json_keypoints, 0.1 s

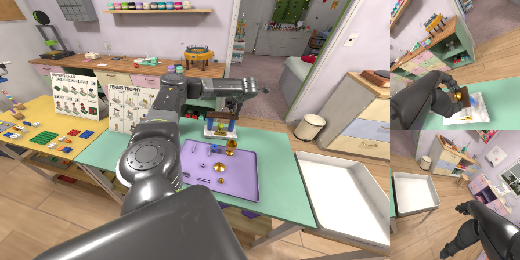R 457 -209 381, 0 0 -100, 100 0 0, 96, tips 15 -12 123, 21 106 124, 4 106 125, -13 107 122, -28 104 102. L 487 561 166, 1 -1 -100, -25 -97 0, 27, tips 15 -26 124, 24 -68 125, 7 -68 125, -10 -40 64, -22 -40 58. Base. Head 66 42. Camera 33 77 613, 29 67 -68, 91 -41 -1
{"right": {"points": [457.0, -209.0, 500.6, 398.9, -209.1, 380.7, 514.9, -209.1, 380.6], "thumb": [15.0, -12.0, 123.1], "index": [21.1, 105.6, 124.2], "middle": [4.0, 106.3, 125.3], "ring": [-12.5, 106.7, 121.6], "little": [-28.1, 104.4, 102.2]}, "left": {"points": [485.6, 561.9, 285.5, 481.0, 538.2, 165.7, 492.9, 583.9, 165.5], "thumb": [15.0, -25.7, 124.1], "index": [23.9, -68.0, 125.1], "middle": [6.6, -68.1, 125.4], "ring": [-10.0, -39.9, 64.1], "little": [-21.7, -39.5, 57.7]}, "base": [0.0, 0.0, 0.000], "head": [1.147, 0.738]}

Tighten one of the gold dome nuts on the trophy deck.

{"right": {"points": [457.3, -209.2, 500.5, 399.4, -209.2, 380.5, 515.4, -209.2, 380.6], "thumb": [14.9, -12.0, 123.1]}, "left": {"points": [487.1, 561.1, 285.9, 493.6, 538.3, 166.0, 481.5, 583.9, 165.9], "thumb": [15.0, -26.2, 124.2], "index": [23.8, -67.4, 125.9], "middle": [6.6, -68.0, 125.4], "ring": [-10.0, -40.0, 65.5], "little": [-21.7, -39.5, 59.4]}}
